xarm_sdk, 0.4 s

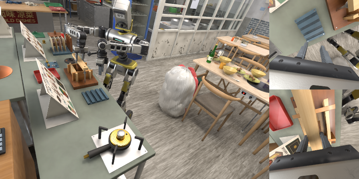R 418 -185 981, 10 -6 -99, -85 51 -12, 40. L 515 101 1019, 1 0 -100, -94 -34 0, 42. Base. Camera 1343 666 1603, -77 -26 -58, -42 89 16
right.set_servo_cartesian([418.4, -185.2, 981.0, -173.3, -0.1, -120.7])
right.set_gripper_position(311)
left.set_servo_cartesian([515.5, 100.7, 1019.2, -179.7, -0.1, -69.8])
left.set_gripper_position(327)
base.move(0.0, 0.0, 0.0)

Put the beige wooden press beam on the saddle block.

right.set_servo_cartesian([418.5, -185.1, 958.3, -173.4, 0.0, -120.6])
right.set_gripper_position(238)
base.move(0.1, 0.0, 0.0)
